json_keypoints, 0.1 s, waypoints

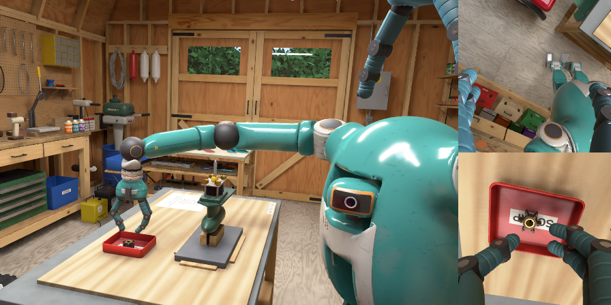R 597 -365 84, 2 0 -100, -97 26 -2, 33, tips 0 -26 145, 12 25 147, -12 23 146. L 306 316 504, 0 0 -100, 0 -100 0, 126, tips 0 75 145, 12 -74 147, -12 -74 147. Base. Camera 598 612 485, -28 -94 -17, -96 28 5
{"right": {"points": [594.5, -364.9, 204.0, 622.8, -371.4, 84.5, 571.6, -357.6, 83.4], "thumb": [0.0, -26.2, 145.4], "index": [11.5, 24.9, 146.7], "middle": [-11.5, 23.0, 146.4]}, "left": {"points": [305.3, 316.5, 623.9, 305.7, 243.3, 503.9, 305.5, 389.4, 503.8], "thumb": [0.0, 75.1, 145.4], "index": [11.5, -74.1, 146.5], "middle": [-11.5, -74.1, 146.5]}, "base": [0.0, 0.0, 0.000]}

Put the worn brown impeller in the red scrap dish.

{"right": {"points": [576.6, -360.7, 255.6, 604.3, -367.1, 136.2, 553.8, -353.5, 135.2], "thumb": [0.0, -25.2, 145.6], "index": [11.5, 25.1, 146.8], "middle": [-11.5, 23.0, 146.5]}, "left": {"points": [304.8, 316.5, 624.6, 304.9, 243.4, 504.6, 304.8, 389.5, 504.6]}, "base": [-0.1, -0.2, 0.000]}
